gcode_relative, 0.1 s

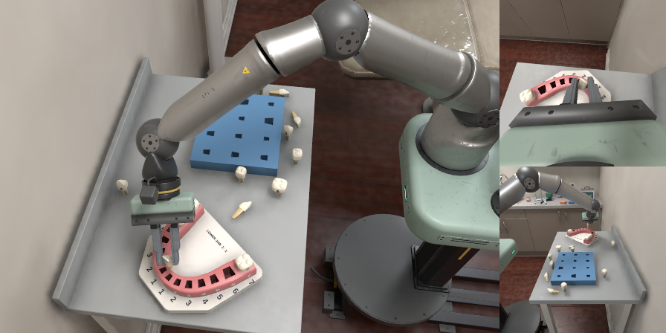R 624 373 113, -13 69 -71, 98 19 0, 18. Base. Camera 428 694 904, 7 -57 -82, -99 -13 0

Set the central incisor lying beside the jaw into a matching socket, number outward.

G91 G1 X0.4 Y2.5 Z-1.9 A0.0 B0.0 C0.0 S14.5
